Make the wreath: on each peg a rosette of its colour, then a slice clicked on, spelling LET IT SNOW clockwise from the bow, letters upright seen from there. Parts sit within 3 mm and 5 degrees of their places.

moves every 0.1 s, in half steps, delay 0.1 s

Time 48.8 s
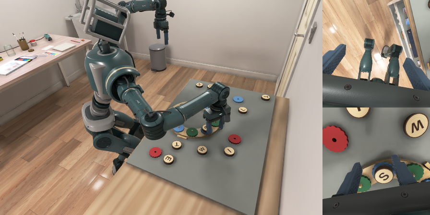C538 R556675414500600500408500460057e488628385 L494621570499600500541500409110e434580612

R550520418
R534522448498502498500
R516514476
R505506493
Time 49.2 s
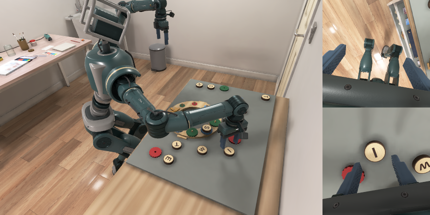C538 R565679398500600500407500462057e492628387 L494621570499600500541500409110e434580612

hold
hold
R500512498
R498524498
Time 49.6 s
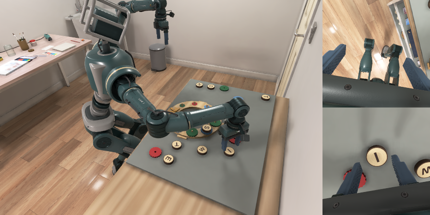C538 R566680398500600500407500462057e492629387 L494621570499600500541500409110e434580612

R498532498
R500532500
R500526500
R500516502
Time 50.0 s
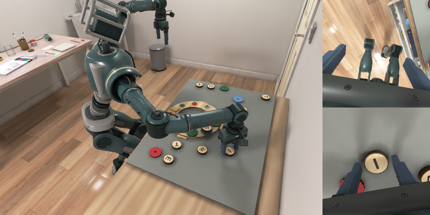C538 R565687398500600500407500462057e491629387 L494621570499600500541500409110e434580612

hold
R500502500
R500500500500500500480
hold
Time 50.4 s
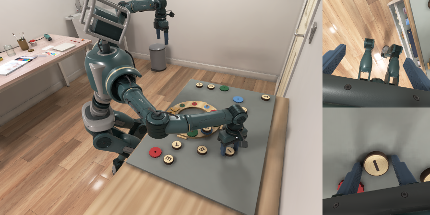C538 R565687398500600500407500462054e491629387 L494621570499600500541500409110e434580612

hold
hold
hold
hold
R500478498
